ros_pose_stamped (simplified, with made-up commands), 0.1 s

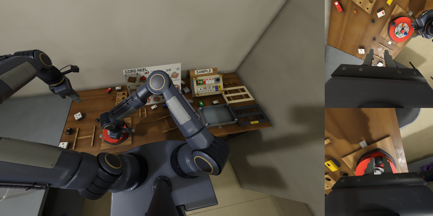R 288 217 878, 0 0 -100, -95 32 0, 23. L 441 382 1117, 0 0 -100, -91 -42 0, 31. Base. Camera 39 -8 1589, 49 -8 -87, -16 -99 0
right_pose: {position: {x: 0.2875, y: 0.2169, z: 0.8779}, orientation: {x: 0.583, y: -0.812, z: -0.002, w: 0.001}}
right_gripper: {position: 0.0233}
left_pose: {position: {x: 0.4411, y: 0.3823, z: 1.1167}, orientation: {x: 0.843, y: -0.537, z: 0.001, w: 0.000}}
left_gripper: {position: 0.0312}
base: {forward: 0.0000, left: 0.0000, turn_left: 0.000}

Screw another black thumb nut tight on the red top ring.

right_pose: {position: {x: 0.2874, y: 0.2169, z: 0.8780}, orientation: {x: 0.576, y: -0.818, z: -0.001, w: 0.001}}
right_gripper: {position: 0.0113}
left_pose: {position: {x: 0.4411, y: 0.3823, z: 1.1166}, orientation: {x: 0.843, y: -0.537, z: 0.001, w: 0.000}}
